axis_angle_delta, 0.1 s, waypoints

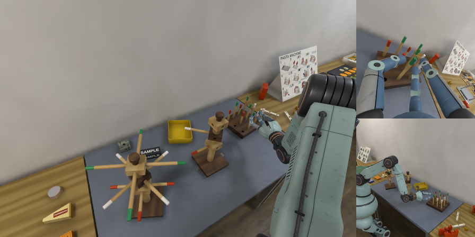R 410 -499 159, 91 -39 -13, -38 -92 8, 29, tips 0 -32 146, 13 12 156, -16 8 155. Base. Head -29 42. Camera 46 170 730, 65 -35 -67, -48 -88 0

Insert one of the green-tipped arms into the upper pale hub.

position: 0.5 -0.4 -0.7; rotation: -0.60 -0.72 -0.35 0.3; gripper: 2.8; thumb: 0.0 0.0 0.0; index: -0.1 -0.1 -0.1; middle: 0.0 0.0 0.0
base: 0.0 0.0 0.0
head: 0.2 0.0
